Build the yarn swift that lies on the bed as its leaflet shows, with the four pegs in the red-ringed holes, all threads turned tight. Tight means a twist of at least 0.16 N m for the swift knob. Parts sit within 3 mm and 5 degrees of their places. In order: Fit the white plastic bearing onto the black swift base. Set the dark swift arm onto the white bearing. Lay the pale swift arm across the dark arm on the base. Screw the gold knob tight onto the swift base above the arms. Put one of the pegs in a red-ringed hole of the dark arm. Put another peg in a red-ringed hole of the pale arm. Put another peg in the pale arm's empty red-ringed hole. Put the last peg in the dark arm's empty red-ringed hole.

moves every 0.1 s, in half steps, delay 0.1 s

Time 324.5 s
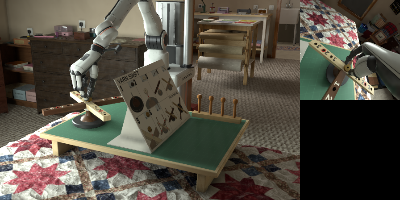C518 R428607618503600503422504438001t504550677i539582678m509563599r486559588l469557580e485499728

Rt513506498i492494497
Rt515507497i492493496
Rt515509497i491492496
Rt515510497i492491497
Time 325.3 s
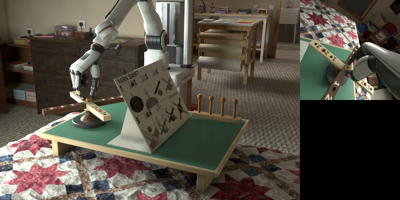C518 R428607618503600503422504438012t521543677i523589678m509563599r486559588l469557580e485499728

Rt499495500i501506500
Rt493497500i508503500
Rt485503500i515497500
Rt481508500i518492500
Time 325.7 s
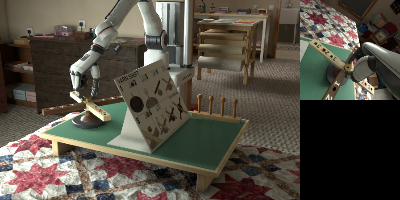C518 R428607618503600503422505438019t518539677i527595678m509563599r486559588l469557580e485499728

Rt486510500i513490500
Rt496511499i504490499
Rt505512499i496489498
Rt510512498i493488496
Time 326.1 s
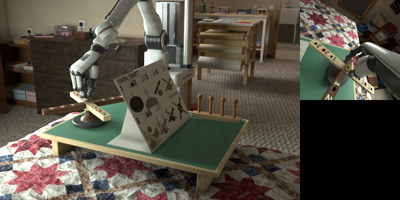C518 R428607618503600503422505438003t502549677i542583678m509563599r486559588l469557580e485499728

Rt511508499i494491497
Rt511507499
Rt512507499i494492497
Rt513507499i493493497
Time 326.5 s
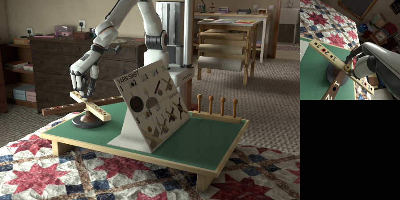C518 R428607618503600503422504438003t505549677i539583678m509563599r486559588l469557580e485499728

Rt514507498i491493497
Rt515508497i491492496
Rt515510496i491491496
Rt514511496i493490496
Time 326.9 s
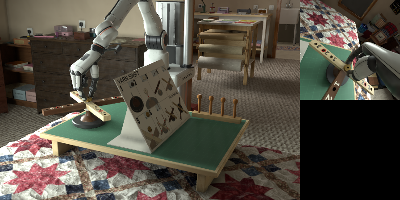C518 R428607618503600503422504438010t513545677i530588678m509563599r486559588l469557580e485499728

Rt512512497i495490497
Rt505497500i497503500
Rt501490502i498508501
Rt499487502i499511501
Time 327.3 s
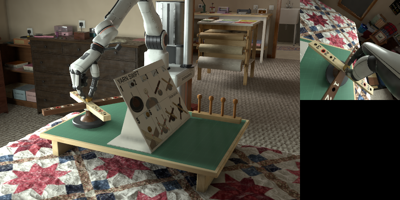C518 R428606618503600503422504437003t523550674i523586676m509563599r486559588l469557580e485499728

Rt494488502i504506501
Rt487493502i512500500
Rt481504500i517494500
Rt483509500i516491500
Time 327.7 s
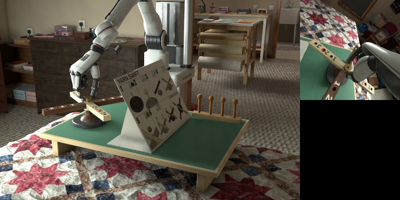C518 R428607618503600503422505438018t514539677i531594678m509563599r486559588l469557580e485499728

Rt492510500i508491500
Rt502511500i499490499
Rt509513499i494488497
Rt511508499i494490497
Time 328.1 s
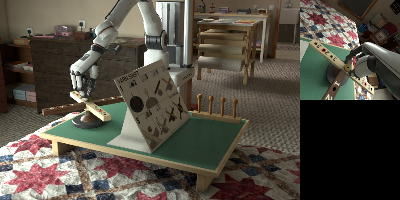C518 R428607618503600503422504438001t503551677i541582678m509563599r486559588l469557580e485499728

Rt511507499i495492497
Rt511506499i494493497
Rt512506499i493493497
Rt513507498i492494497
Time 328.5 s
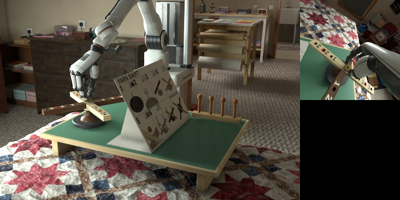C518 R428607618503600503422504438003t506549677i538583678m509563599r486559588l469557580e485499728

Rt514508497i492493496
Rt515509497i492492496
Rt514510497i493491497
Rt513512497i494489497
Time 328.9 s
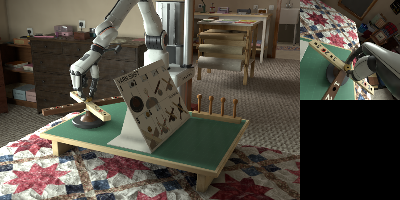C518 R428607618503600503422505438011t515544677i528589678m509563599r486559588l469557580e485499728

Rt506499500i495501500
Rt504497500i498503500
Rt502495500i499505500
Rt499497500i502504500
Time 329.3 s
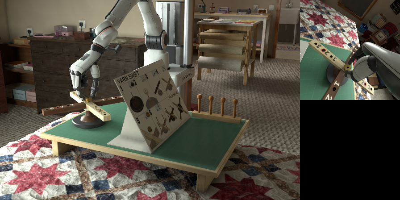C518 R428607618503600503422505438016t522541677i522592678m509563599r486559588l469557580e485499728

Rt491499500i509501500
Rt483505500i516496500
Rt481509499i517492499
Rt487510499i511491499
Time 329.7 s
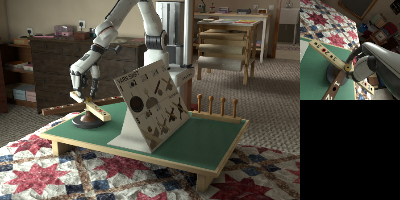C518 R428607618503600503422504438016t510541677i535592678m509563599r486559588l469557580e485499728

Rt498511499i503490499
Rt507512499i496488498
Rt510512499i493487497
Rt511507500i494492498
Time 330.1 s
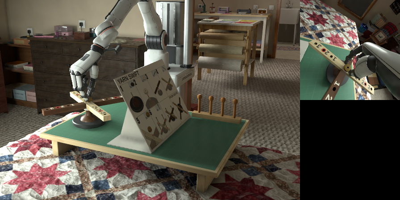C518 R428607618503600503422504438001t503551676i541582677m509563599r486559588l469557580e485499728

Ri494493497
Rt512506499i494493497
Rt514506498i493493496
Rt515507497i492493496
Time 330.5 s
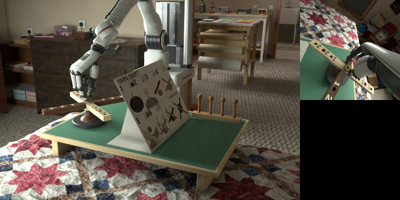C518 R428607618503600503422504438004t506549677i537584678m509563599r486559588l469557580e485499728

Rt515508497i491493496
Rt514509497i492492497
Rt512508498i494493498
Rt508504499i496496499
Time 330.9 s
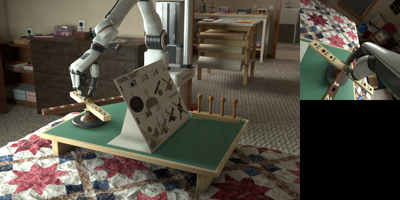C518 R428606618503600503422504437000t520552675i526583676m509563599r486559588l469557580e485499728

Rt502490502i496509502
Rt501487502i498512502
Rt499487502i499513502
Rt493489501i505507501
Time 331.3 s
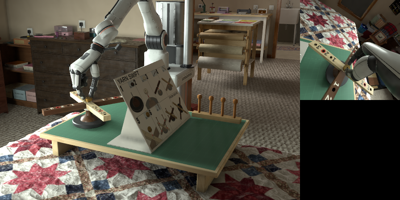C518 R428606618503600502422504437007t523549675i522590677m509564599r486559588l469557580e485499728

Rt485494501i513499500
Rt481504500i518493500
Rt484509500i515491500
Rt494510500i506491499
